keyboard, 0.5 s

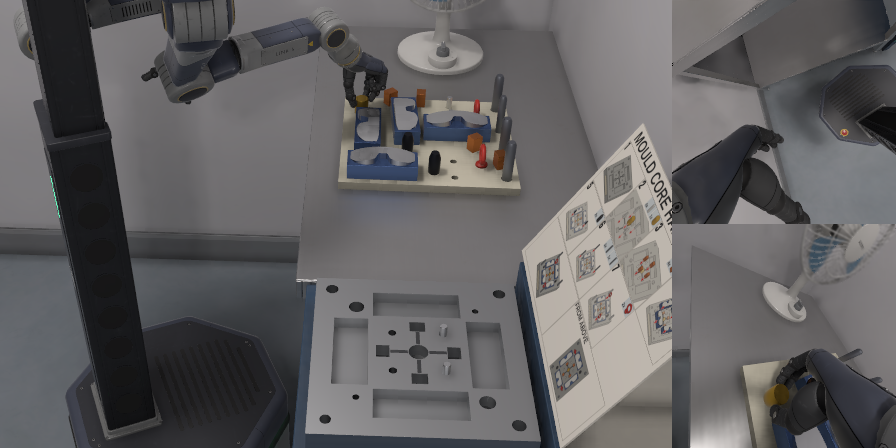R 67 1031 1759, 0 100 0, 73 0 68, 29, tips 15 25 124, 23 68 125, 7 68 125, -10 40 66, -22 39 59. L -355 1024 1784, -67 73 -13, -65 -66 -37, 96, tips 15 12 123, 21 -106 124, 4 -106 125, -13 -107 122, -28 -104 102. Base. Camera 1087, 1 62 79, 100 -1 0

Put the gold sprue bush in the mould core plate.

R> r1 x21 thumb 1 14 -3 index -1 -7 -2 middle -1 -8 -2 ring 0 0 -5 little 0 1 -3
